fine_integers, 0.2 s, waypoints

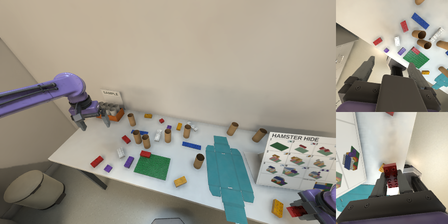R 195 -541 99, 1 -1 -100, -100 -5 0, 30. L 500 320 305, 0 0 -100, 17 -99 0, 94. Base. Camera 133 -2 718, 74 -2 -68, -3 -100 0
19481,-54086,9911,22750,-21607,176,3043,49958,32014,30455,31301,2674,-18,9400,0,0,0

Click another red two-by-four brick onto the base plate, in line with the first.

23611,-49920,13001,22510,-21948,83,2045,50002,32003,30447,31297,2672,-22,9400,-1,0,-2
